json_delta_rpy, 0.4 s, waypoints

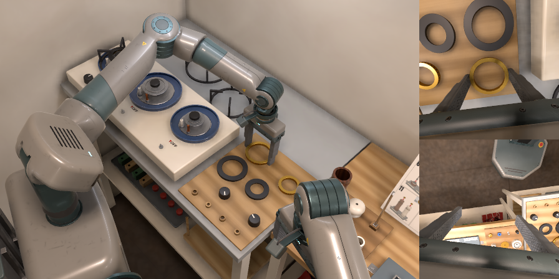R 432 -262 274, 0 0 -100, 0 100 0, 128. L 643 203 20, 0 0 -100, -27 96 0, 89. Base. Camera 108 -522 1135, 28 58 -77, 90 -44 0

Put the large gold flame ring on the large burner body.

{"right": {"position": {"x": -0.1, "y": -0.1, "z": 0.1}, "rotation": {"roll": 0.0, "pitch": 0.1, "yaw": 0.0}}, "left": {"position": {"x": -0.7, "y": 2.0, "z": 56.6}, "rotation": {"roll": 0.1, "pitch": 0.1, "yaw": 0.0}, "grip": 0.62}, "base": {"forward": -0.2, "left": 0.0, "turn_left": 0.0}}
